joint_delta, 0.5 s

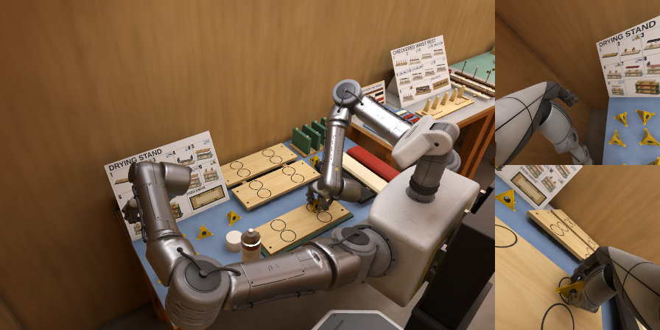R joints 98 34 -111 137 -136 97 -39, 439 -139 50, 15 -14 -98, 97 -20 17, 21, tips 15 31 134, 26 68 136, 7 69 135, -11 45 64. L joints 89 96 -79 100 -102 71 -124, 596 471 283, 0 0 -100, -88 -48 0, 104, tips 9 9 133, 26 -112 135, 6 -112 135, -10 -43 71. Torso joints 592. Base. Camera -141 785 1085, 57 -54 -62, -70 -72 -1

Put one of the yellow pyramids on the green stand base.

R542531525522544490481504t500498500i500503500m500503500r500500500 L480428502579416493602467t503481501i500515500m500519500r500500500 B500500500
